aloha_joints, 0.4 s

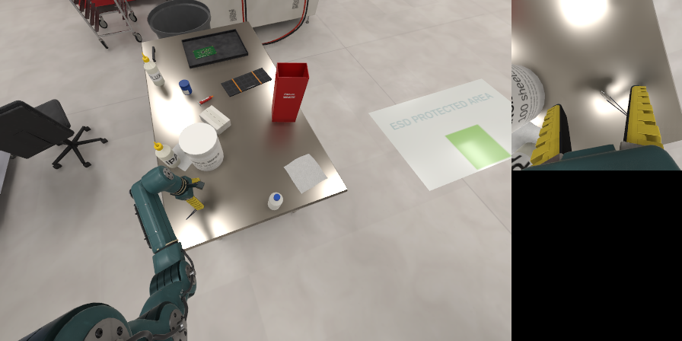R joints -101 -12 25 83 -14 -100 103, 54 329 99, 25 -2 -97, -7 -100 0, 92. Torso joints 544. Base. Camera 219 56 827, 13 38 -92, 94 -33 0
[-1.759, -0.214, 0.439, 1.452, -0.245, -1.740, 1.794, 1.00, 0.544, 0.000, 0.000, 0.000]

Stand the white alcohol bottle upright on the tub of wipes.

[-1.665, -0.281, 0.389, 1.434, -0.524, -1.662, 1.790, 1.00, 0.544, 0.000, 0.000, 0.000]
